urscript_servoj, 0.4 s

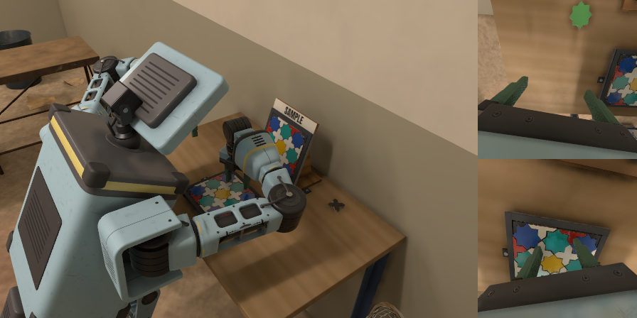R joints 117 14 -79 99 87 -100 62, 464 -5 50, 0 1 -100, 38 -93 0, 60. L joints 142 58 -92 118 107 -98 50, 438 270 140, 0 0 -100, -18 -98 0, 110. Torso joints 343. Base. Camera -75 -806 878, 45 66 -60, 83 -56 0
servoj([2.0355, 0.2437, -1.3743, 1.7293, 1.5142, -1.7506, 1.0838]) # right
rq_move(115) # right
servoj([2.4831, 1.0117, -1.6135, 2.0519, 1.8631, -1.7183, 0.8735]) # left
rq_move(0) # left
set_torso([0.343])
set_base([0.000, 0.000, 0.0000])

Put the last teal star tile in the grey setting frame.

servoj([2.1754, 0.4267, -1.3766, 1.8748, 1.6873, -1.7567, 1.1769]) # right
rq_move(22) # right
set_base([0.000, 0.000, -0.0001])
